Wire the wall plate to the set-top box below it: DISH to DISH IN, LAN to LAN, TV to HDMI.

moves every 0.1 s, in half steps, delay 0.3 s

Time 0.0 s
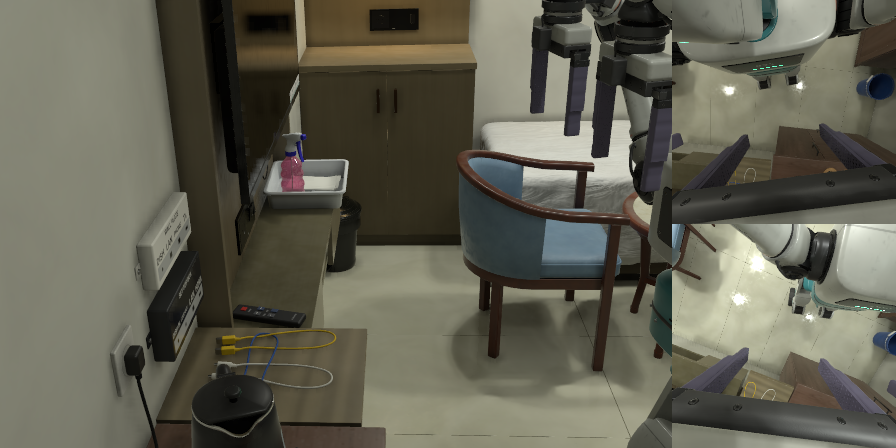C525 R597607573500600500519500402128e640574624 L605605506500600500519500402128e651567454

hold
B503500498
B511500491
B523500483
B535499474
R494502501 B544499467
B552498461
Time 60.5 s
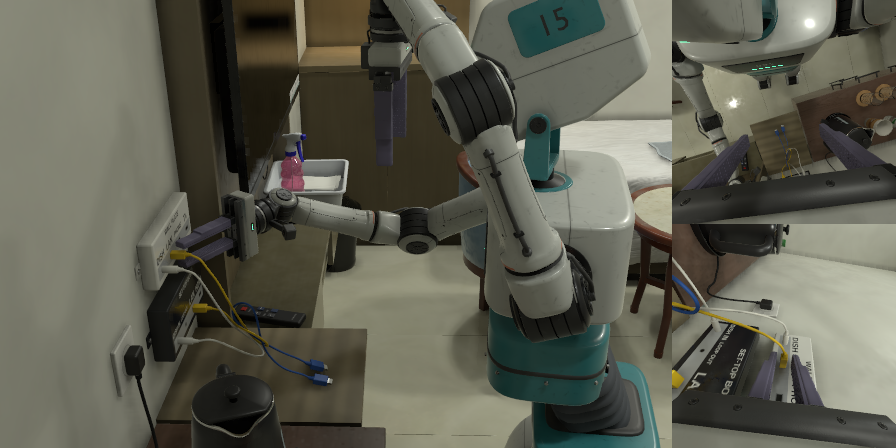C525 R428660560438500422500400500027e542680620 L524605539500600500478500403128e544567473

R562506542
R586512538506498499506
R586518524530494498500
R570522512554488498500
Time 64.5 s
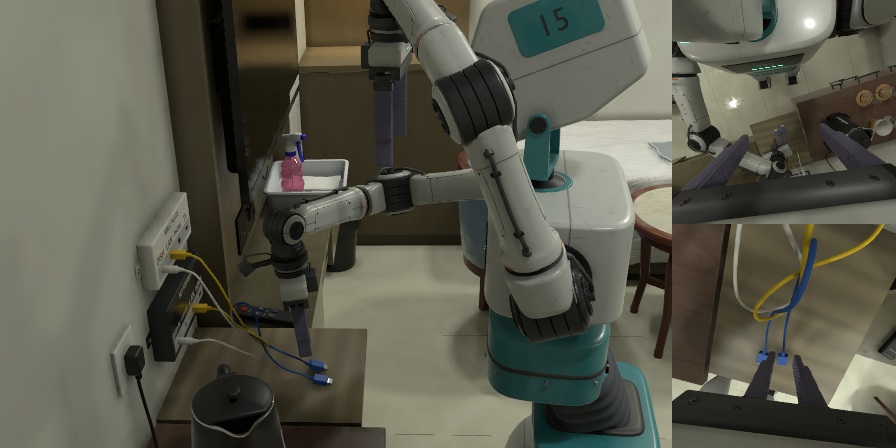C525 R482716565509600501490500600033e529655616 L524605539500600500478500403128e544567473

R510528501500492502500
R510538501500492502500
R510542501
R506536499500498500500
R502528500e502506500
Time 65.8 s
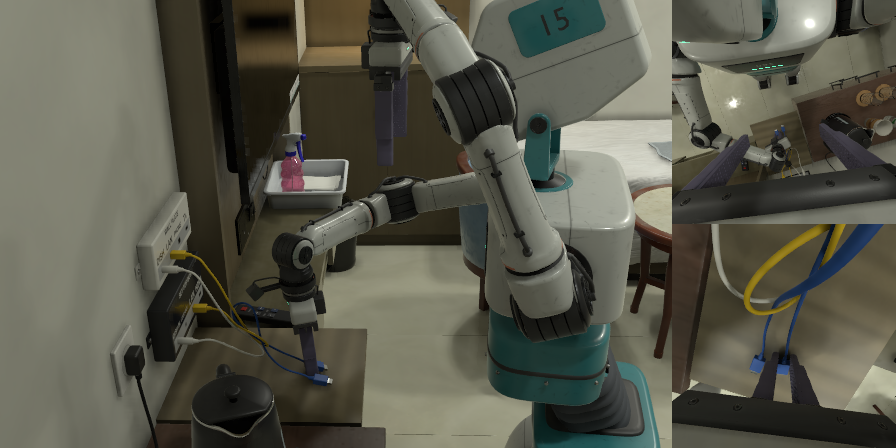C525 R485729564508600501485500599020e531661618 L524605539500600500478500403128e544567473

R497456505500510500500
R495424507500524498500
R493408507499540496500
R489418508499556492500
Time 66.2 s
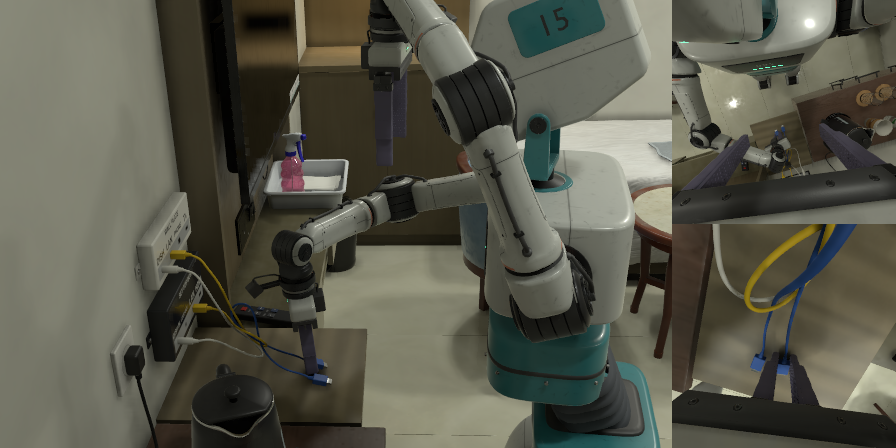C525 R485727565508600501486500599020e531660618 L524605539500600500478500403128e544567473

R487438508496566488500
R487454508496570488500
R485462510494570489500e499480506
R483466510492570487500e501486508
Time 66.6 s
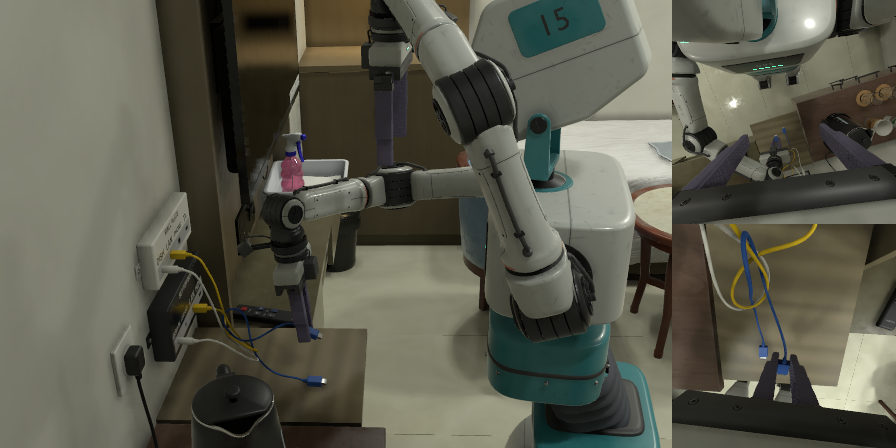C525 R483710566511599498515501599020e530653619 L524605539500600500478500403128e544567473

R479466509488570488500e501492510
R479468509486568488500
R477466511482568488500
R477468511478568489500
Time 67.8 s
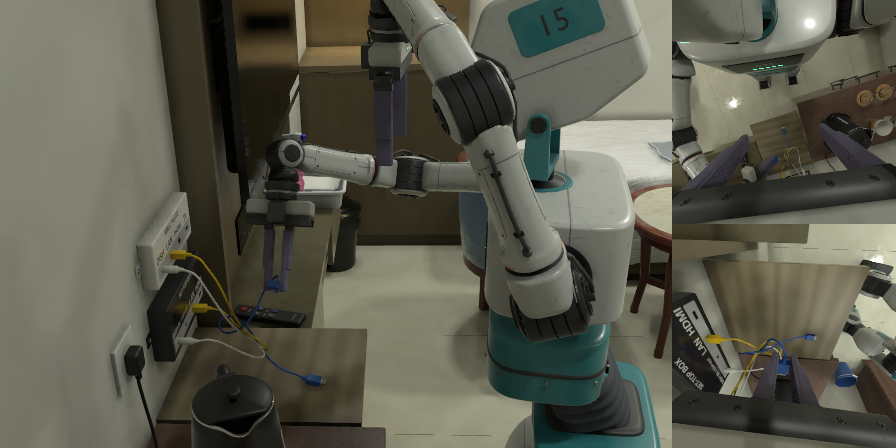C525 R468687573488586450597501477020e539654635 L524605539500600500478500403128e544567473

R473510524494572503500
R474518528498572498500
R472526530501572494500
R464534531505572489500
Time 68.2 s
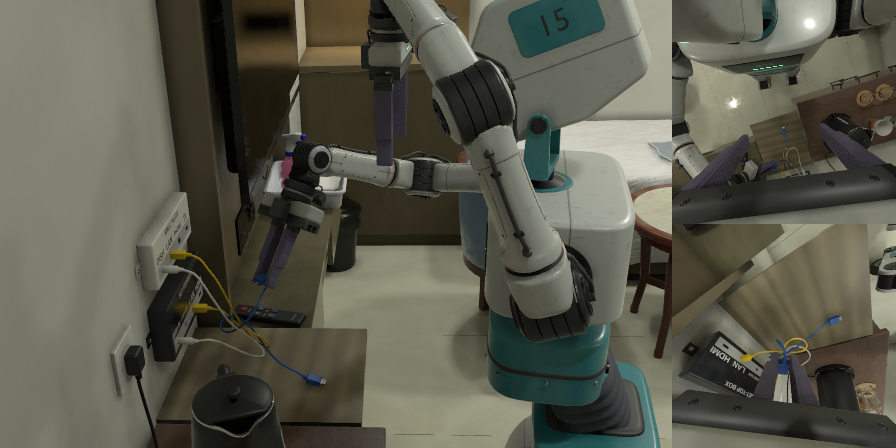C525 R462686578459581459572501430020e548658644 L524605539500600500478500403128e544567473

R454536533504570487500
R444536530502556488500
R439532525501542490500
R446524518501528494500
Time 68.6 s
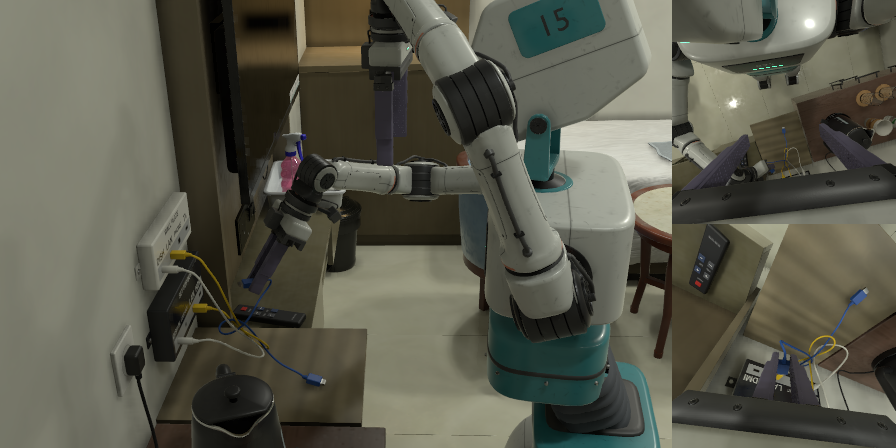C525 R454693584448584486526499403020e546659641 L524605539500600500478500403128e544567473

R457518510501516496500
R469510506500508498500
R478508505500506498500
R488504502
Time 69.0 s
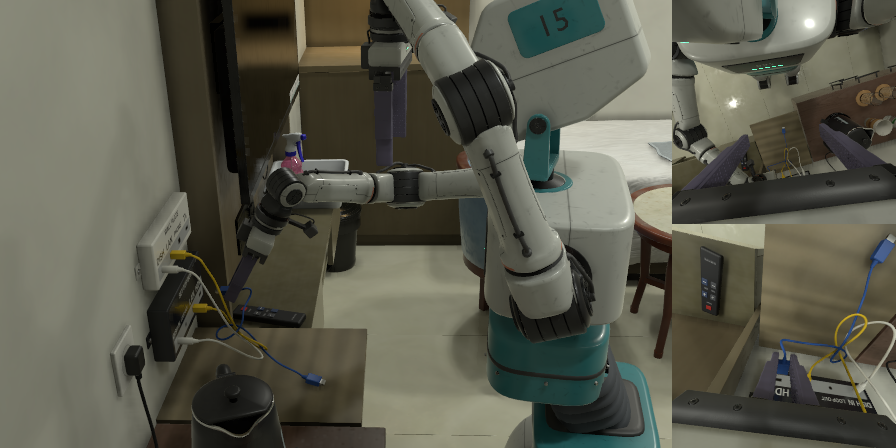C525 R442699589452588501498500400020e536658629 L524605539500600500478500403128e545567473

hold
hold
hold
R490500499
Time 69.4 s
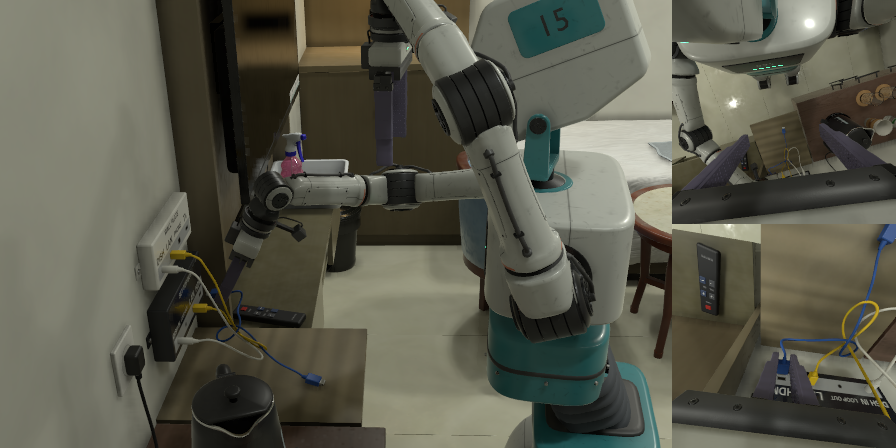C525 R438701590453588503494500400020e533657624 L524605539500600500478500403128e545567473

R480500499
R478500499
R482500501
R484500500
R482500501
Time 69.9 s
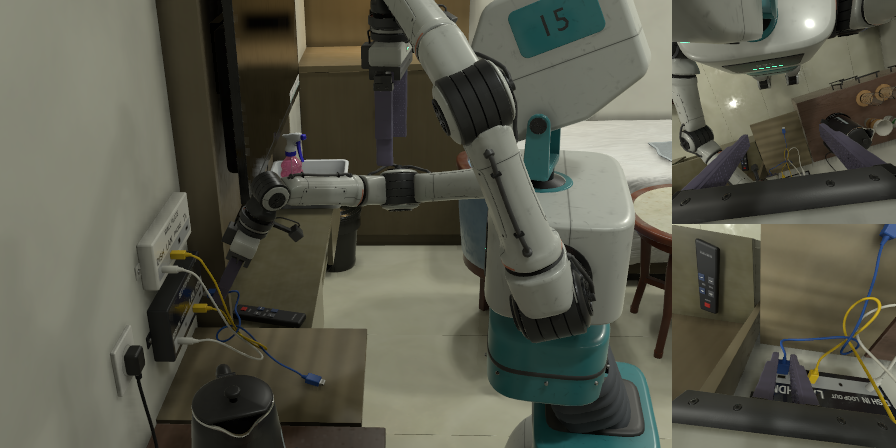C525 R436700589453588502494500400020e532656622 L524605539500600500478500403128e544567473

hold
R486500500
hold
hold
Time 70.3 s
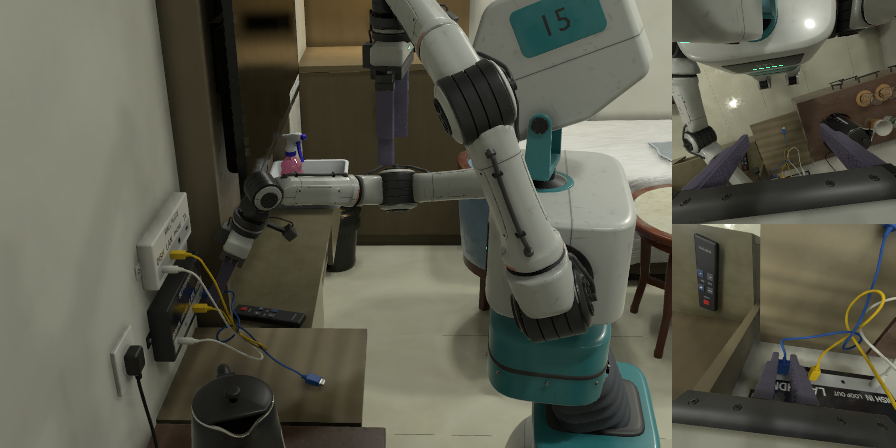C525 R434701589454589503494500400020e531655619 L524605539500600500478500403128e545567473

R478500501500500500500
R472500502
R468502502501500508500
R468504502500500516500e506504511
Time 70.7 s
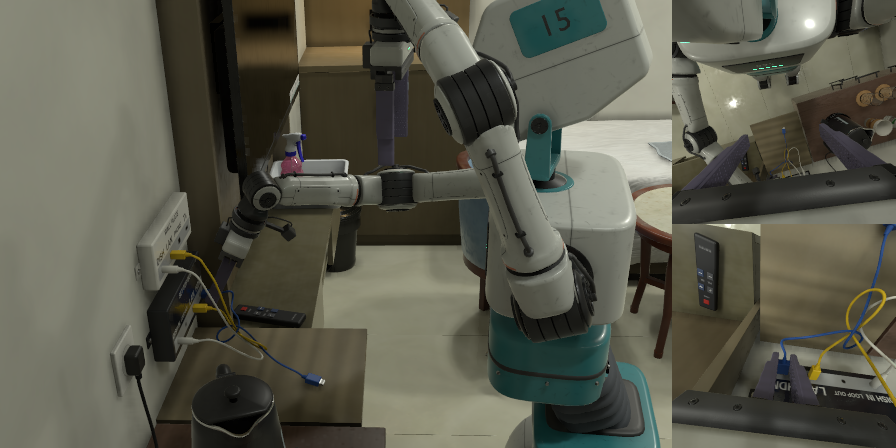C525 R433701589455589503494500400020e531655619 L524605539500600500478500403128e545567473

hold
R468502504499498504500
hold
R468502502501500506500
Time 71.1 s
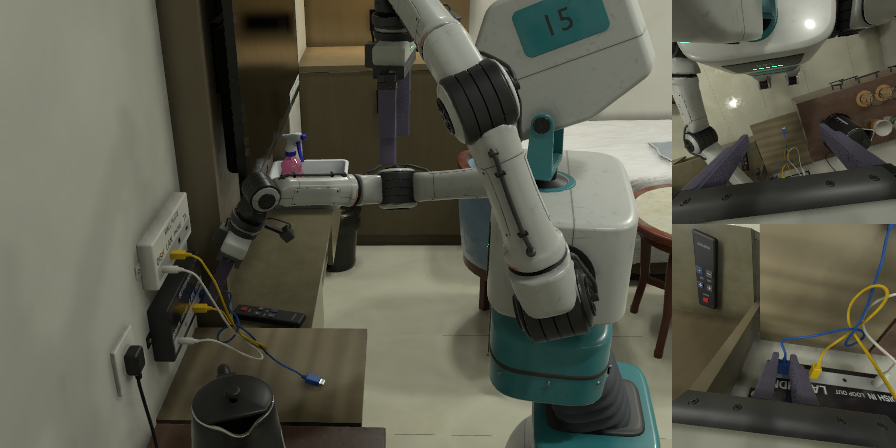C525 R432701589454589503493500400020e530654618 L525604539500600500478500403128e545567473

hold
hold
R480500503501500506500
R492500501501500504500
R498498500
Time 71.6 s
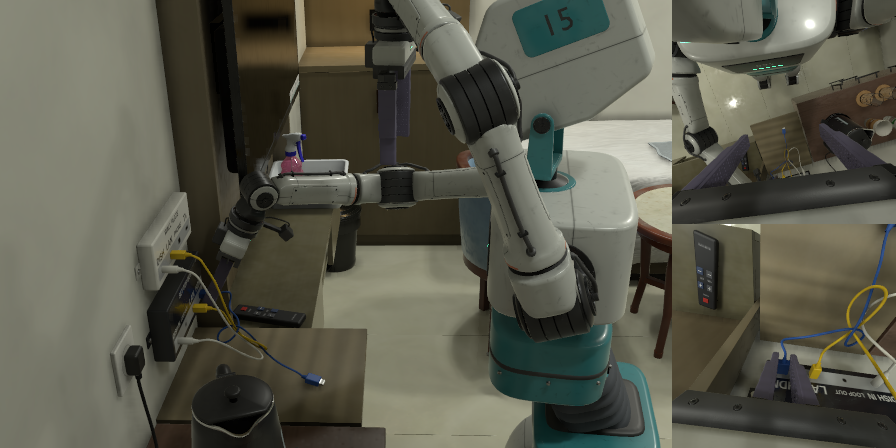C525 R432701589455589503494500400020e530653618 L525604539500600500478500403128e545567473

R502498500
hold
hold
R502498500500500500515
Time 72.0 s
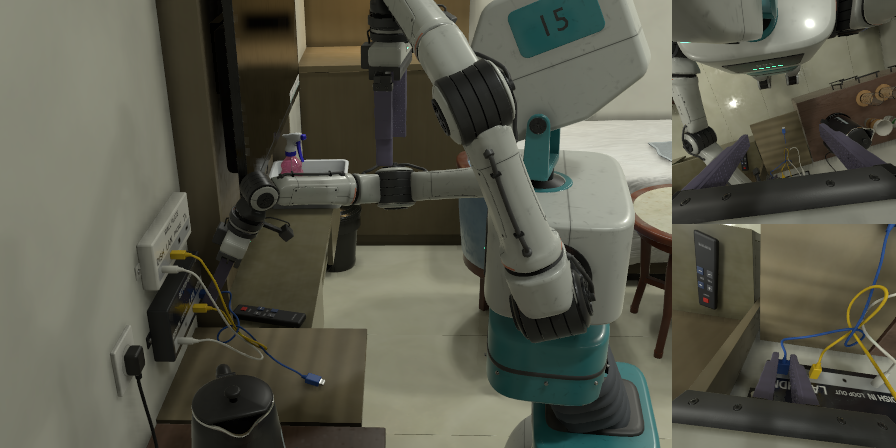C525 R432701589454589503494500400020e530654619 L524605539500600500478500403128e544567473

hold
hold
hold
hold
hold
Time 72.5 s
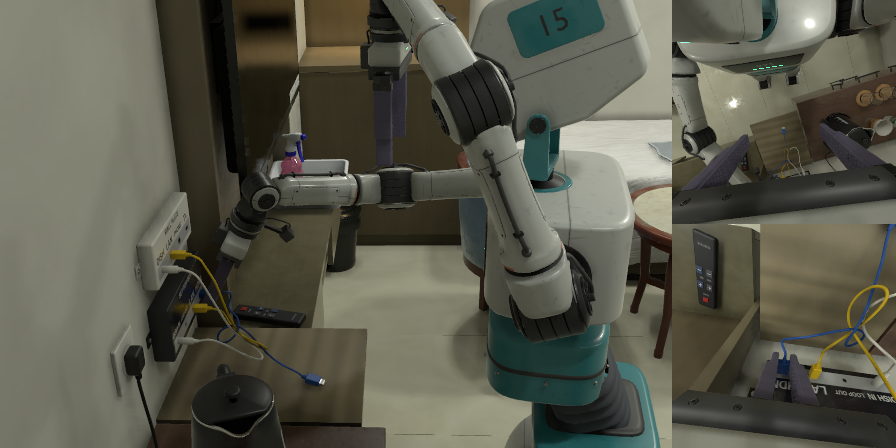C525 R432701589454589503494500400020e530654620 L524605539500600500478500403128e544567473

R502498500
R510482499
R524464499
R557464500498498500500
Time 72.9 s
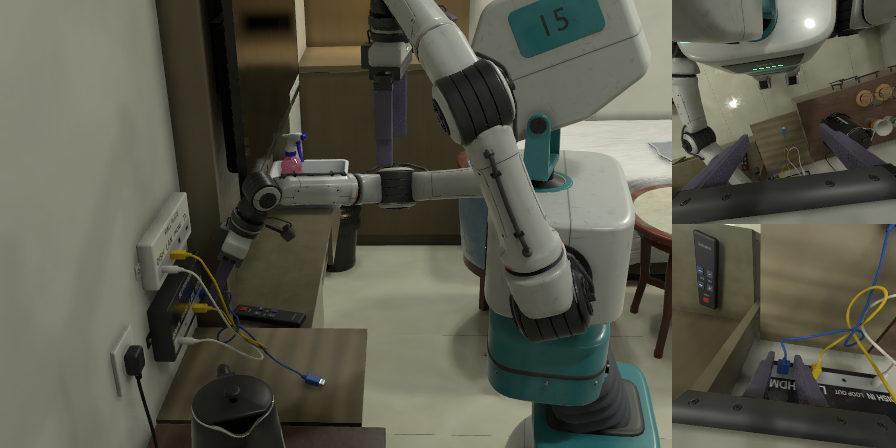C525 R433700590454589503494500400035e531654620 L524605539500600500478500403128e545567473

R584474496500490498500
R591490487499468494500
R583502474501444492500
R568512470501432492500
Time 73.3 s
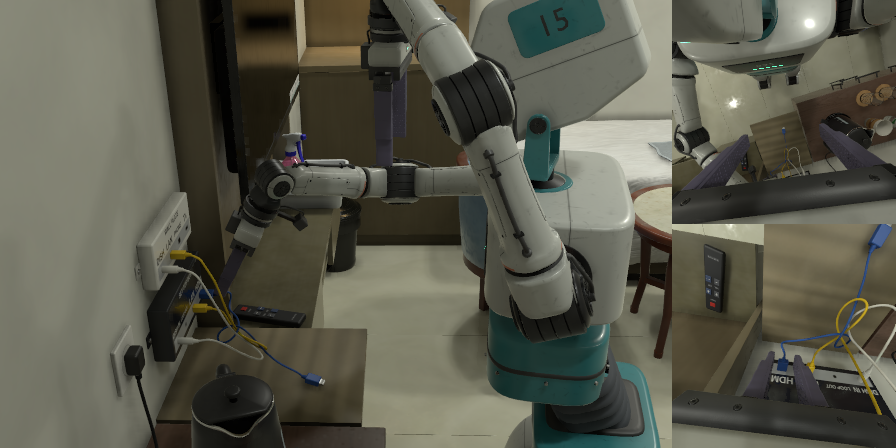C525 R442694589453588502495500400035e533654625 L524605539500600500478500403128e544567473

R554514470501428492500e522502527
R548514469503426492500e512496516
R546514467503426493500
R544516466503428495500
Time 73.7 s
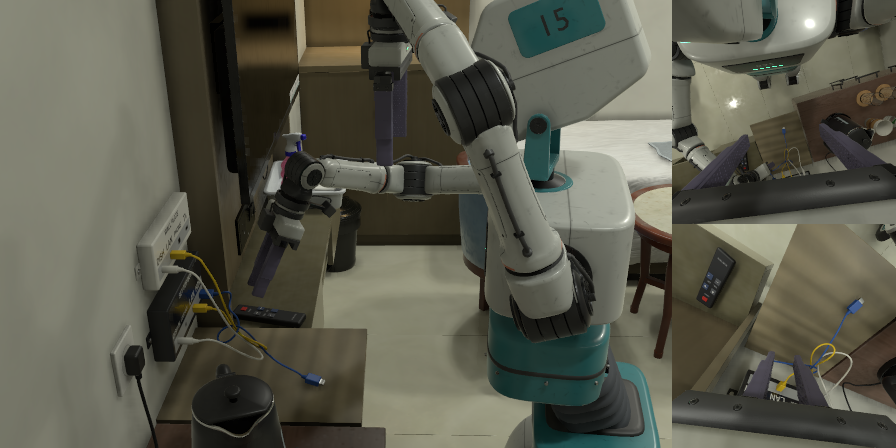C525 R458694584460590485536500407035e541657637 L524605539500600500478500403128e544567473

R542518466503428495500
R539518464505428495500
R537520462506428497500
R535520463506428499500
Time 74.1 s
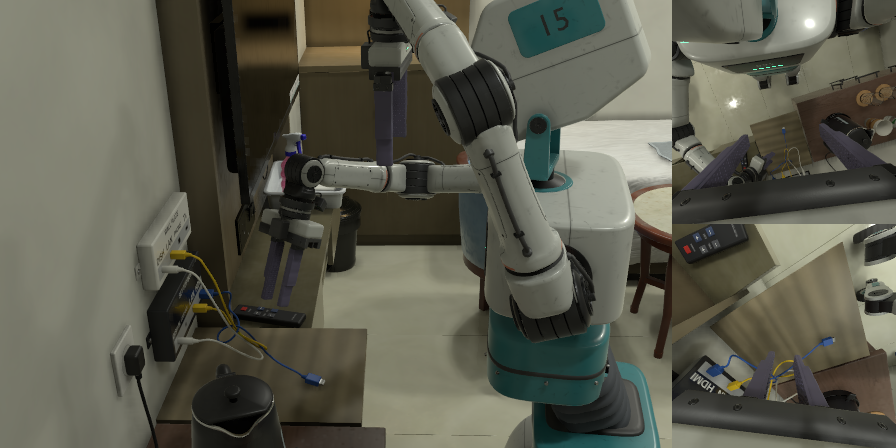C525 R468697577476592470579500439035e543657639 L524605539500600500478500403128e544567473

R535522463506428499500
R531522465506428499500
R527522466506428501500
R526522468504430501500
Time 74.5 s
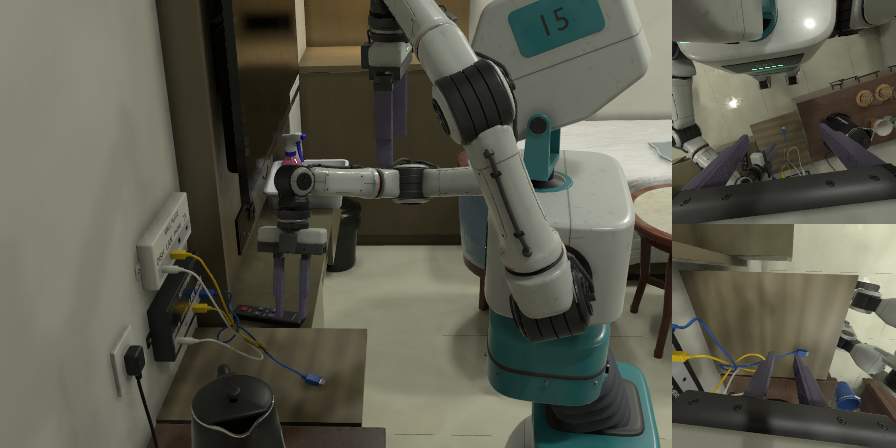C525 R476702570496594466599500489035e540658634 L524605539500600500478500403128e544567473

R524524468502430502500
R518524471502428502500e475492453
R514524474502428502500e477488453
R511524476500432502500
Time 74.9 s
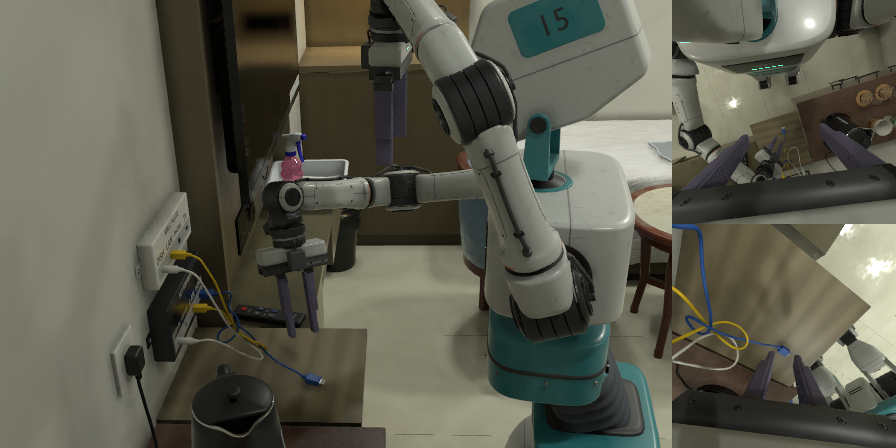C525 R482707562513595472591500542035e534658625 L524605539500600500478500403128e545567473

R509526480500436500500
R502528486500452500500
R495526491500470502500
R495516495498486502500
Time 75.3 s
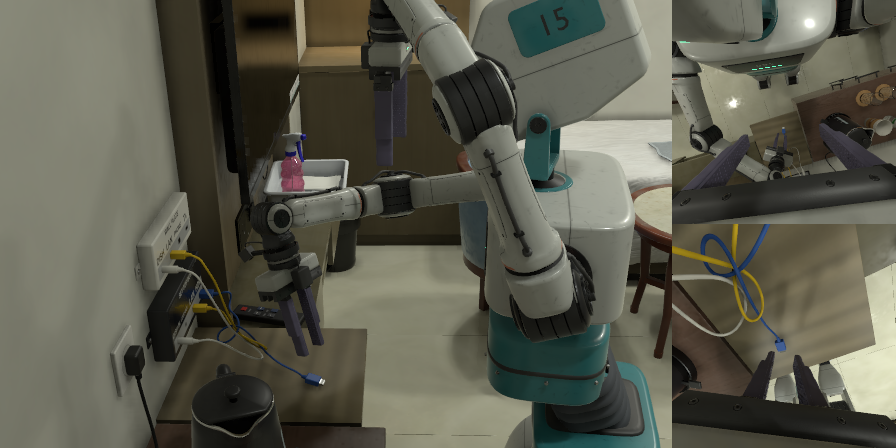C525 R486712557524596483557500582035e529656615 L524605539500600500478500403128e544567473

hold
R500500500500500500500
hold
hold
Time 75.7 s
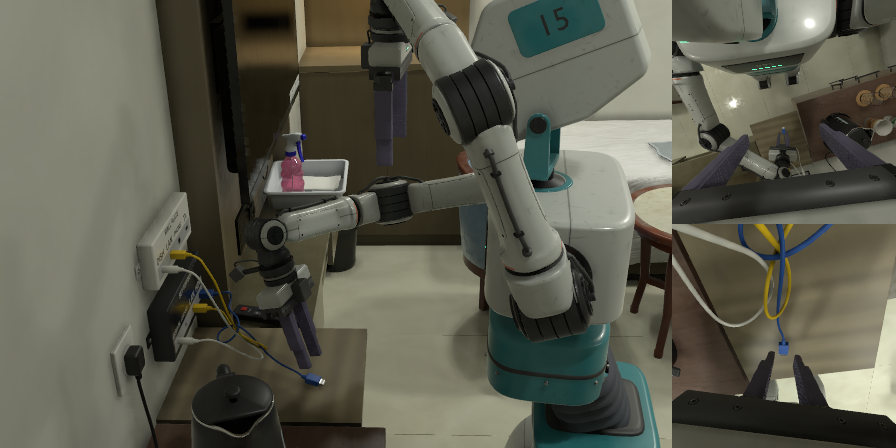C525 R485717555527596488540500592035e527657608 L524605539500600500478500403128e544567473

R498520500497502496500
R496540499497504490500
R496546499
R496538499500500498500
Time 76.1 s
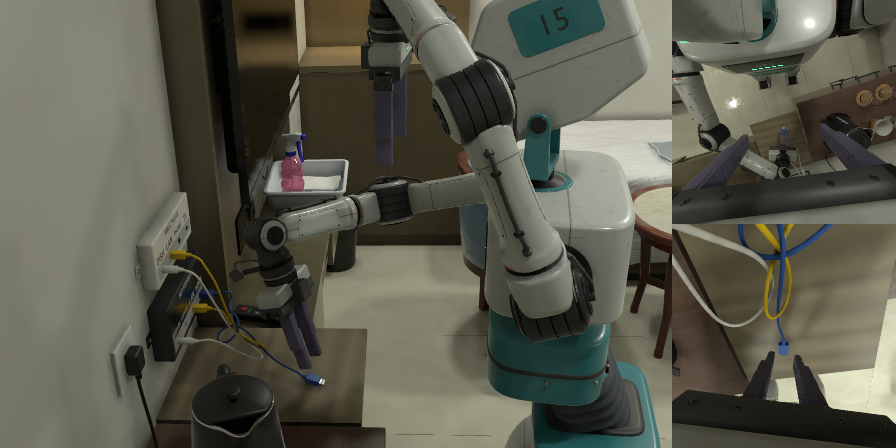C525 R485717555527596488540500592035e527657608 L524605539500600500478500403128e544567473

R498530500
R500522500500500500465
R500512500
hold
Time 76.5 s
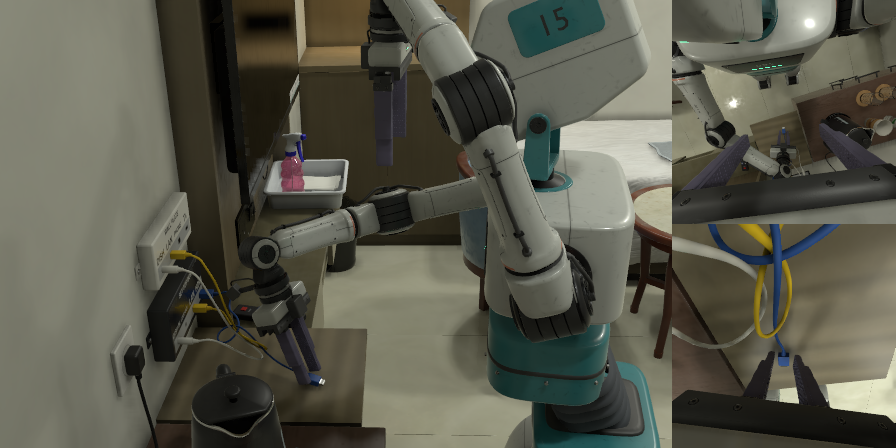C525 R484726554531594486541500591035e527660603 L524605539500600500478500403128e544567473

hold
hold
hold
hold
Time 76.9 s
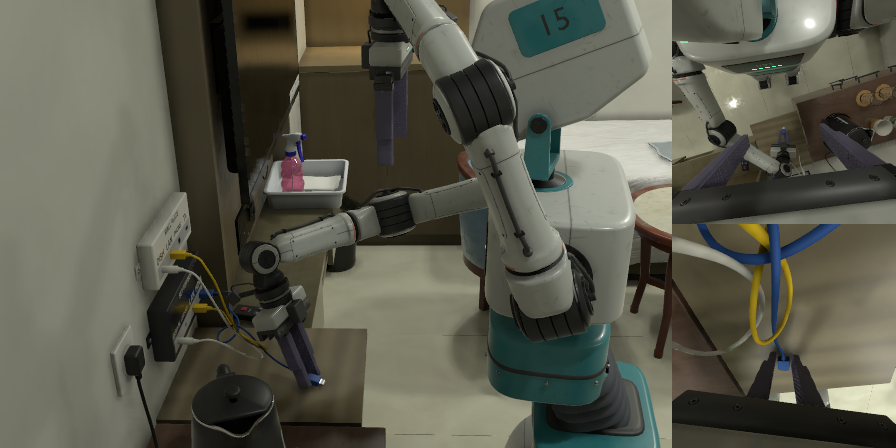C525 R484728554531594486541500591029e528661603 L524605539500600500478500403128e544567473

hold
R501482506500506500500
R501458508500516500500
R499428510500532498500
R498412514497546496500e505470552
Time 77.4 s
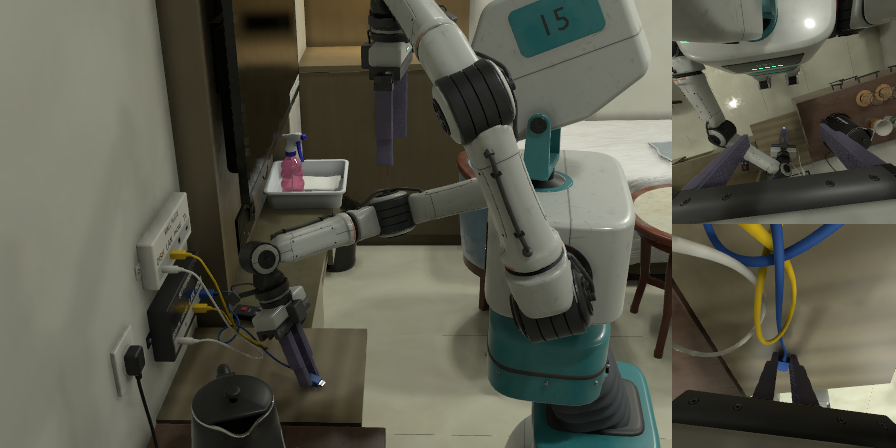C525 R484728555531594486541500591020e528661603 L524605539500600500478500403128e544567473

R492414517495558495500
R487426520493566493500
R483434521491570493500
R481438521489570493500
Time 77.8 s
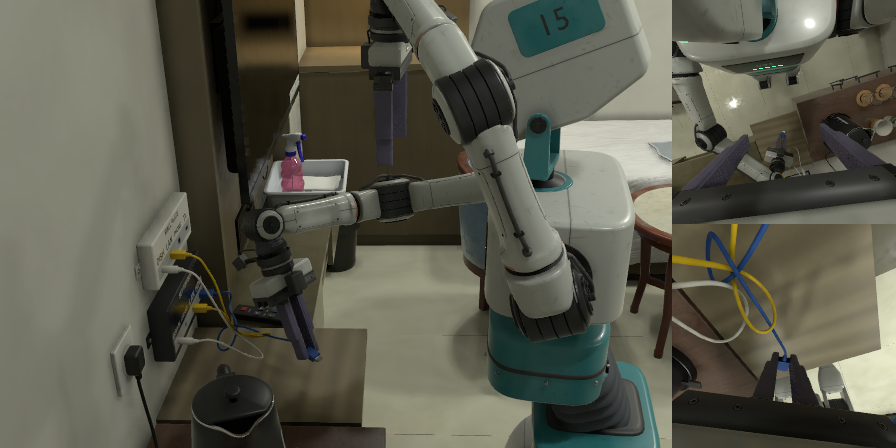C525 R484712557527594477565500576020e528657612 L524605539500600500478500403128e544567473

R481440521487568494500
R477442521487568496500
R475444522486568498500e534496556
R475446524486568500500
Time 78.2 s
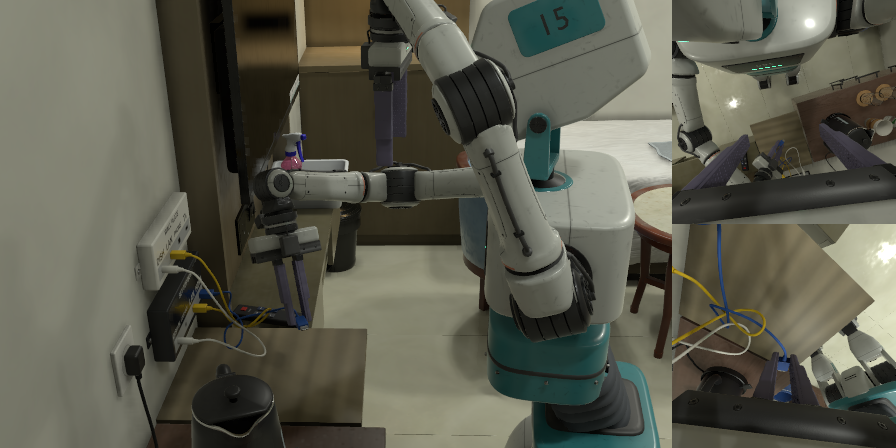C525 R480697562514590459594501534020e533656624 L524605539500600500478500403128e544567473

R473448524488568500500
R471452524492570501500
R467454525494570503500
R465456527494570503500
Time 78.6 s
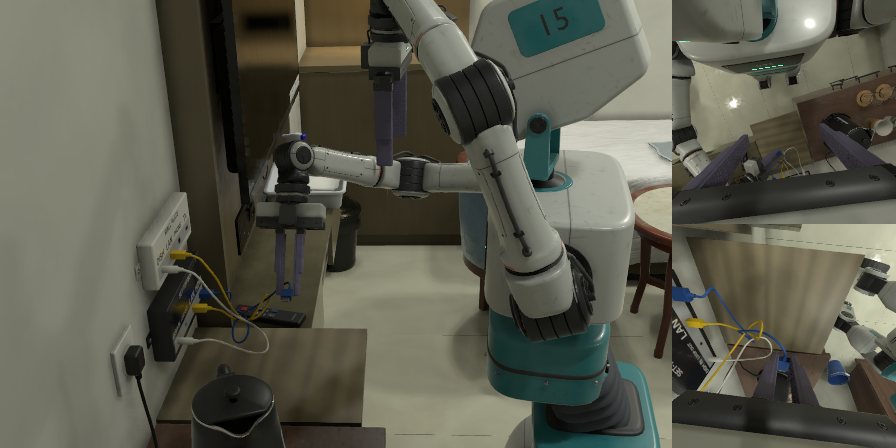C525 R474685567490585449598501482020e540655636 L524605539500600500478500403128e544567473

R464458529494570503500
R462460532496570503500
R459462536500570498500
R457464538501570496500e473456478
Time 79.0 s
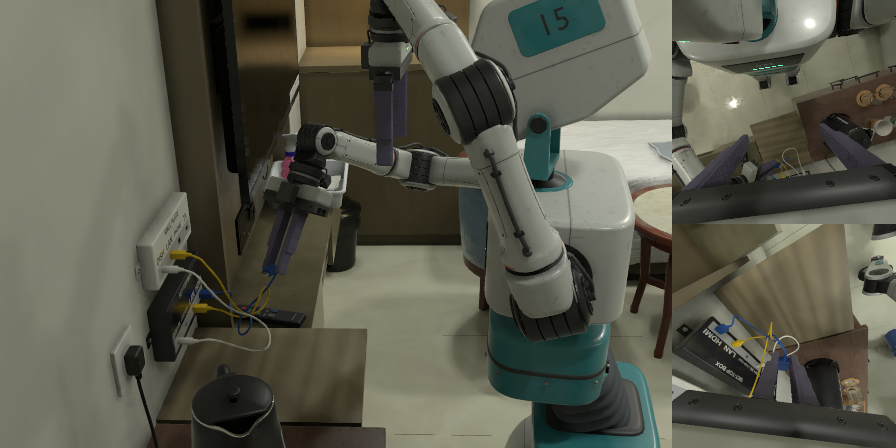C525 R467675572463583457576500435020e545653643 L524605539500600500478500403128e544567473

R447466542503570493500
R437468543503566492500
R430474536501552494500
R430482530502536498500
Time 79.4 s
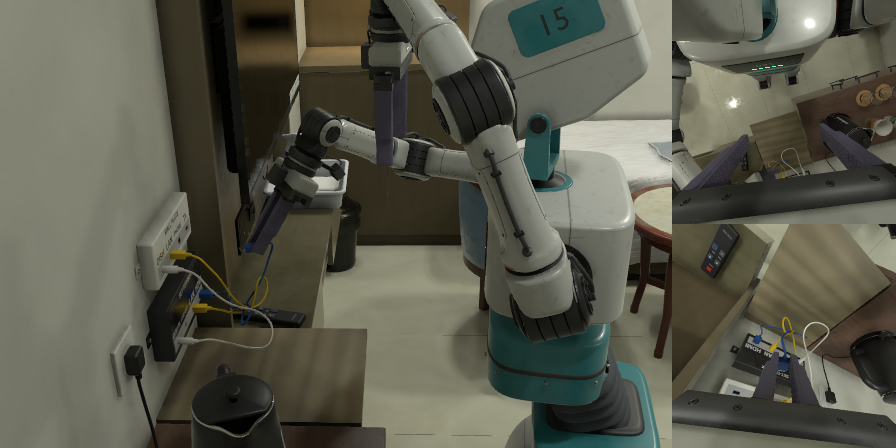C525 R458667580448583482533500406020e542646641 L524605539500600500478500403128e544567473

R439488523500522500500
R450492515500512500500
R463496509500506500500
R477498505
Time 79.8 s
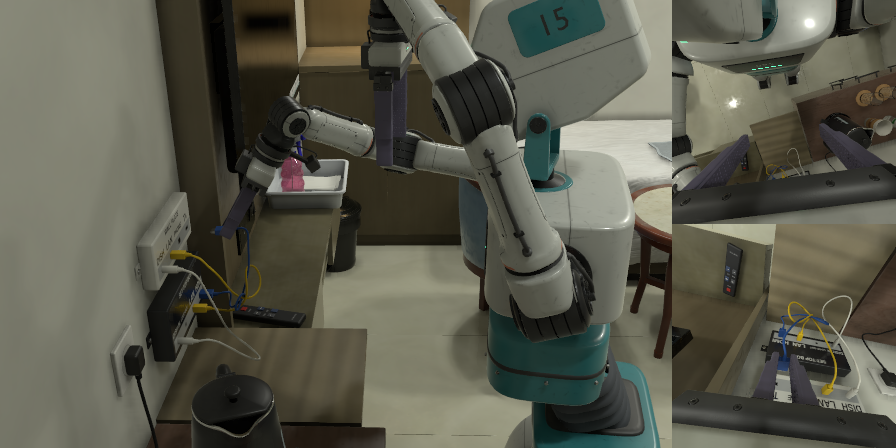C525 R443662588449586501498500400020e533637629 L524605539500600500478500403128e544567473

R488500504500502502500
hold
hold
hold
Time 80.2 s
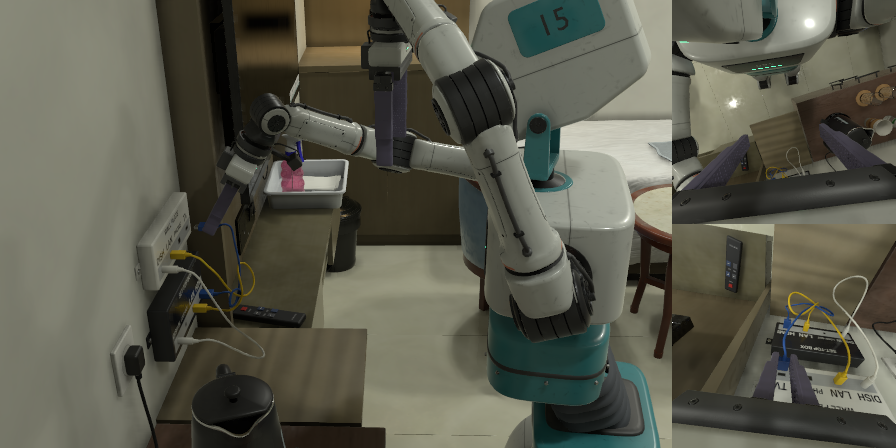C525 R436661590449586503494500400020e530634622 L524605539500600500478500403128e545567473

R500500500
hold
hold
hold
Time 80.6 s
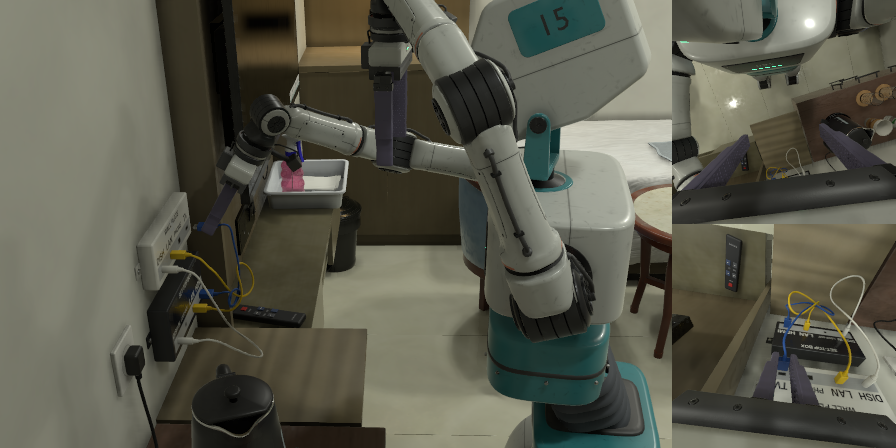C525 R436661590448586503493500400020e530634622 L524605539500600500478500403128e544567473

R490500499
R480502501
R478502501500498500500
R480500501
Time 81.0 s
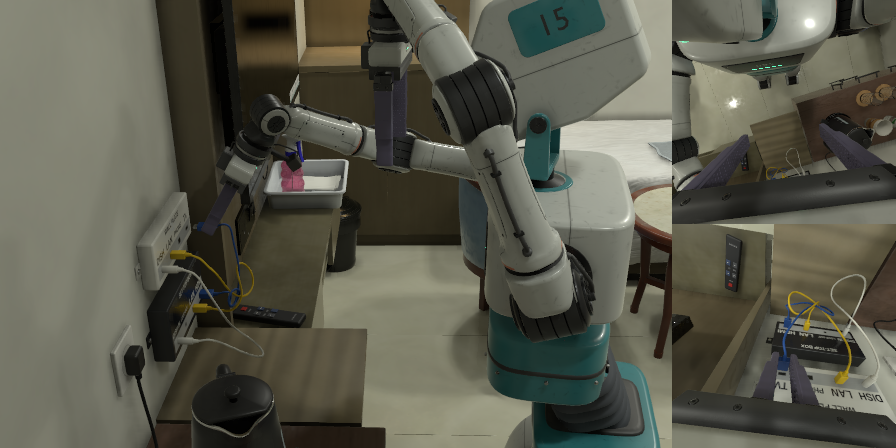C525 R436661590448586503493500400020e530634622 L524605539500600500478500403128e544567473

R482498501
R480500501
hold
R484500502
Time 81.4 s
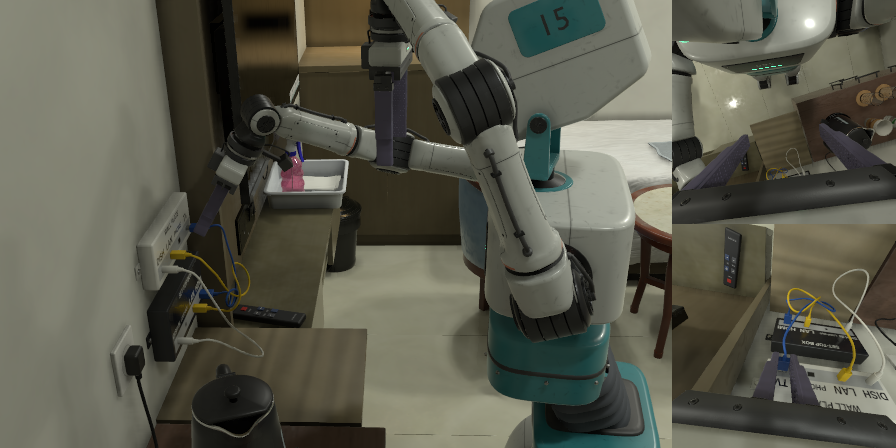C525 R432661590449586503494500400020e529633618 L524605539500600500478500403128e544567473

hold
hold
R478500501500500502500
R470500502
R464504503502500512500
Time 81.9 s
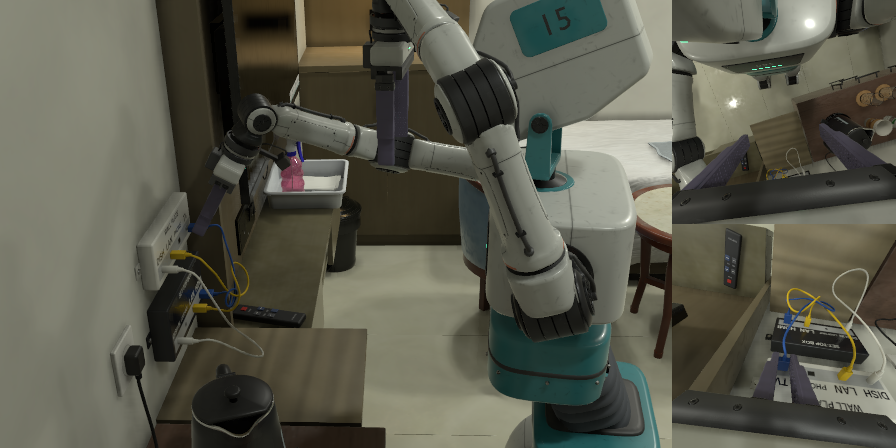C525 R431661590450587503494500400020e528632616 L524605539500600500478500403128e545567473

R460506504501500522500
R468504502500500516500
R468502502499500504500
hold
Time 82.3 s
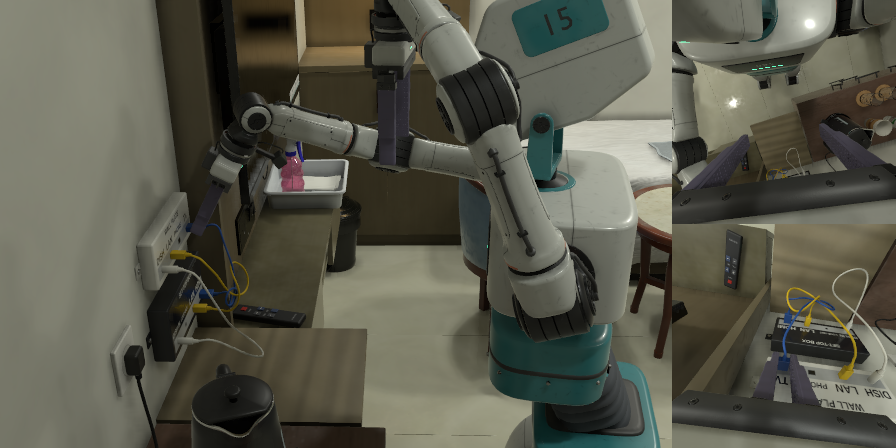C525 R430661590451587503494500400020e527631613 L525604539500600500478500403128e545567473

hold
hold
R480502501501500506500
R492500501
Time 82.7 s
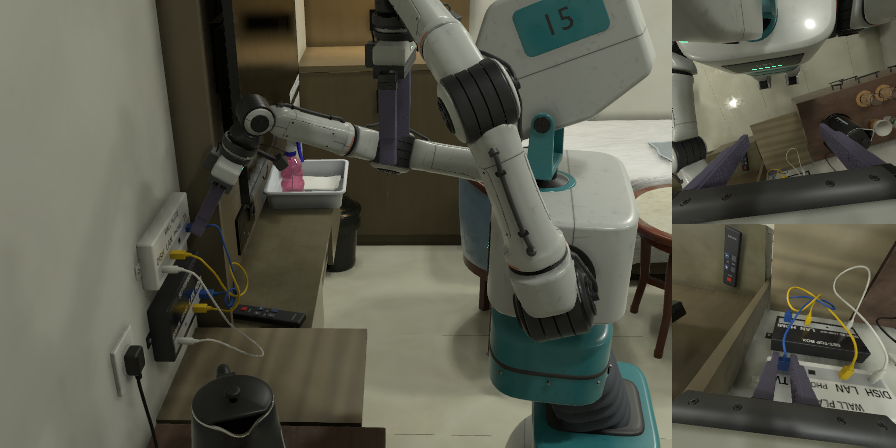C525 R430661590450586503494500400020e527632614 L525604539500600500478500403128e545567473

R498500500499500504500
R502500500498500502500
hold
R502498498500500500500
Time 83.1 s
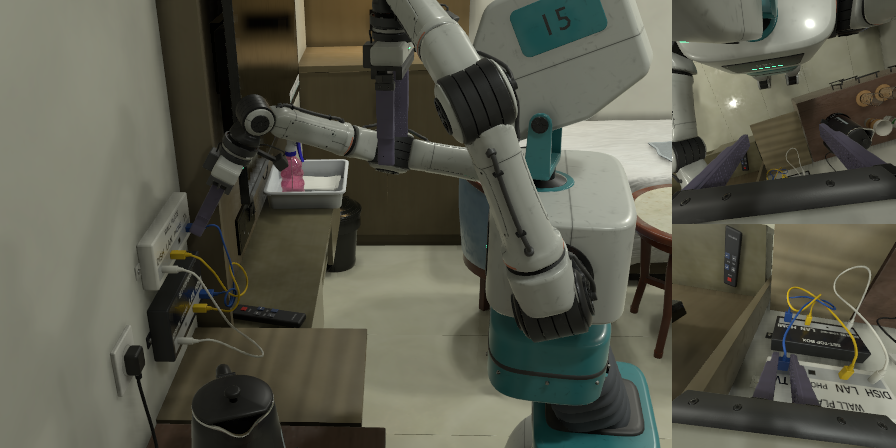C525 R430661590449586503494501400020e528632615 L524605539500600500478500403128e544567473

hold
hold
R504498499500500500515
hold
hold
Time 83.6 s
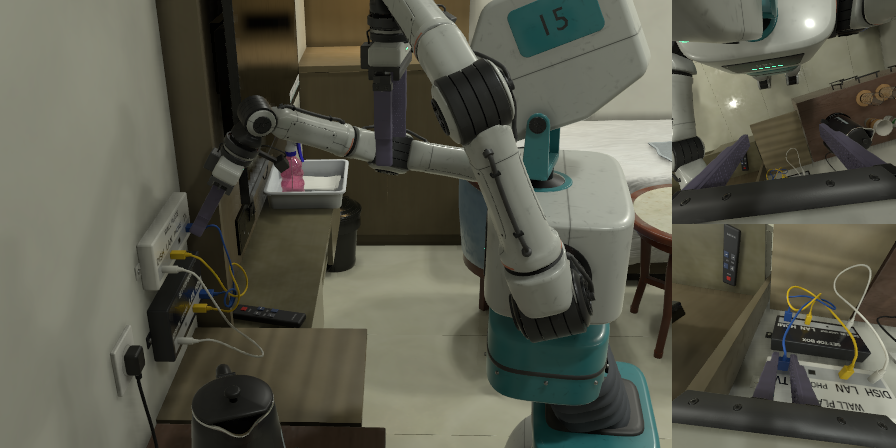C525 R430661590448586503494500400020e528633616 L524605539500600500478500403128e544567473

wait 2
R500500500
R504492499e503490504
R516474498e503482508
R538456499e512482525
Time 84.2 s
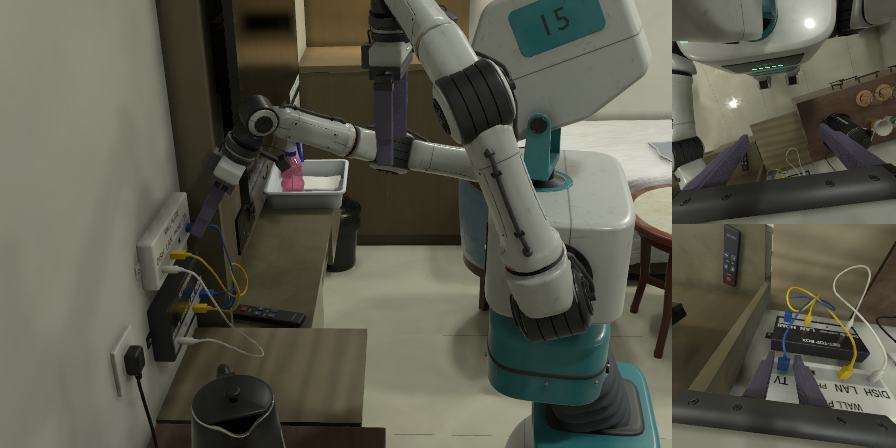C525 R431661590448586503494500400035e528633617 L524605539500600500478500403128e544567473

R562448497500500502500
R585454498501500504500
R604468495501500506500
R610482495499500506525
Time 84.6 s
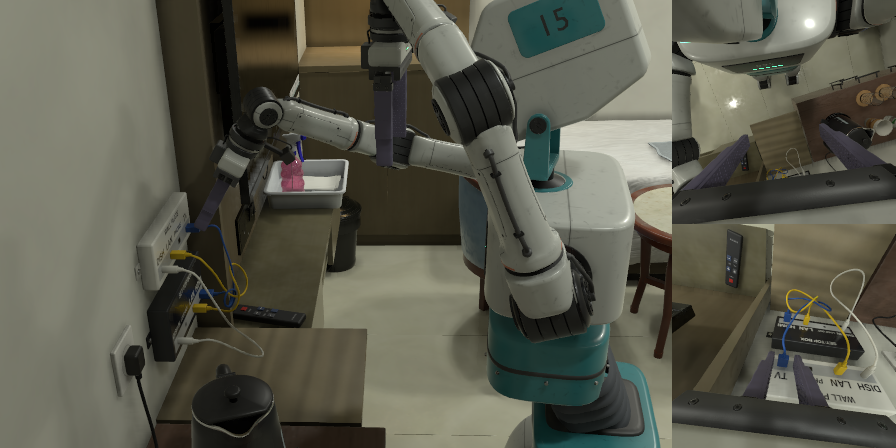C525 R435656589448586503494500400035e529630619 L524605539500600500478500403128e544567473

R604492495499500504500
R587498498500500502500e532502544
R562498497e529486534
R536500497e519482520
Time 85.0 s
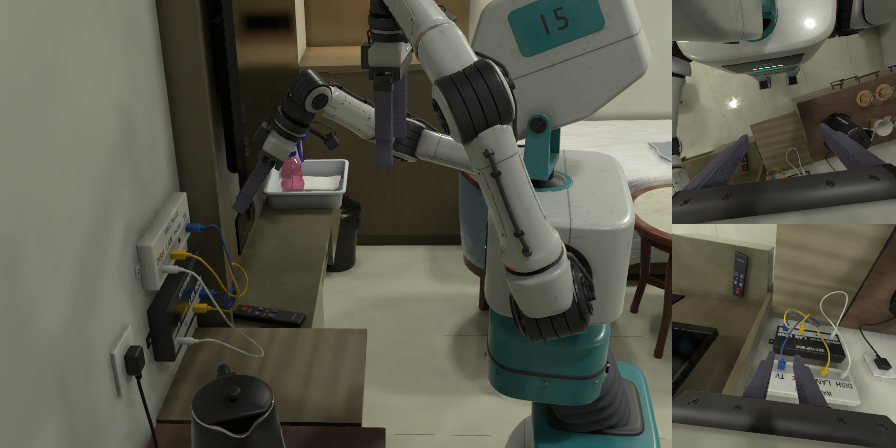C525 R455648588444583503494500400035e537632633 L524605539500600500478500403128e544567473

R514502498e507492507
R504502499e502494502
Re500498500
hold
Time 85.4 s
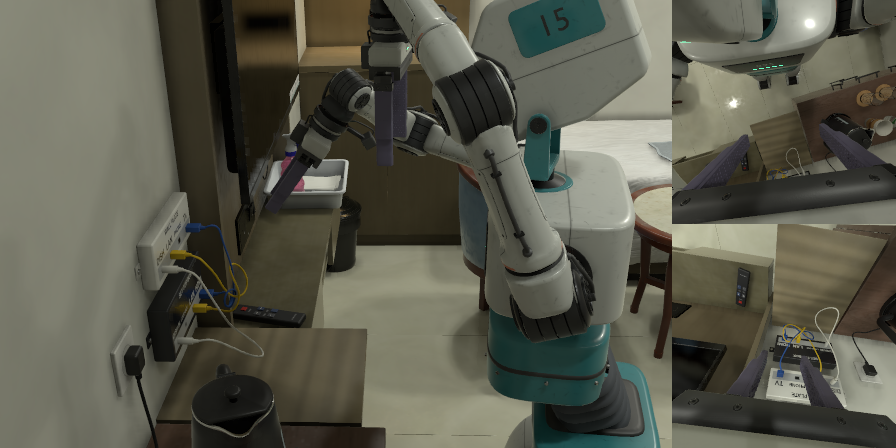C525 R470647588442582504494500400060e542631641 L524605539500600500478500403128e544567473

hold
hold
hold
hold
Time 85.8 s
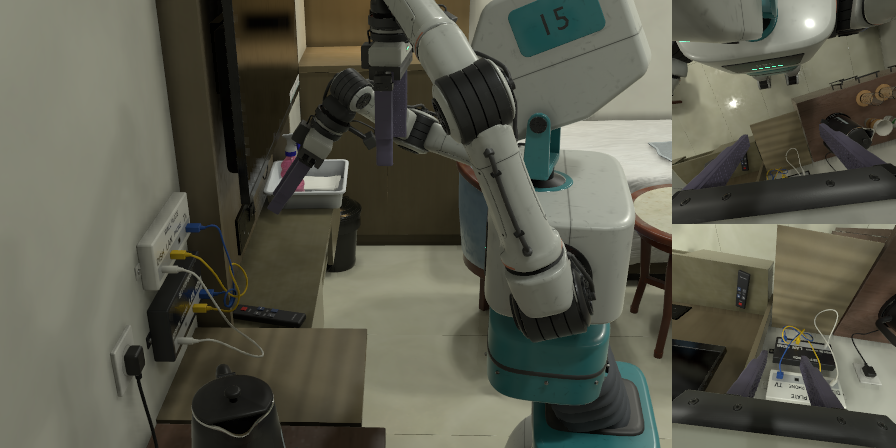C525 R470648588443582503494500400060e543630641 L524605539500600500478500403128e544567473

hold
hold
hold
hold
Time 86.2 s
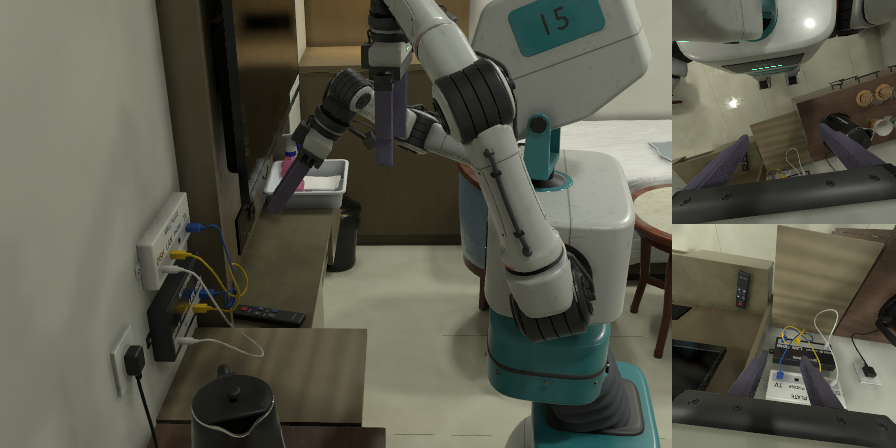C525 R470648588443582503494500400060e543630641 L524605539500600500478500403128e544567473

hold
hold
hold
hold
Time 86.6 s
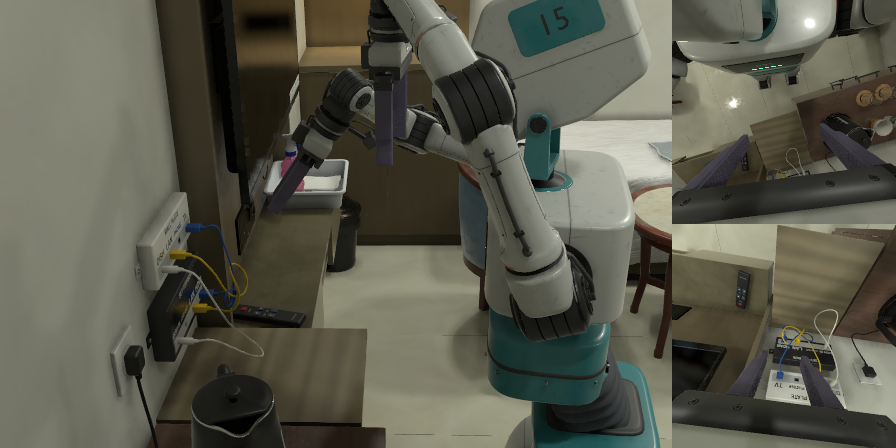C525 R470648588443582503494500400060e543630641 L524605539500600500478500403128e544567473

done
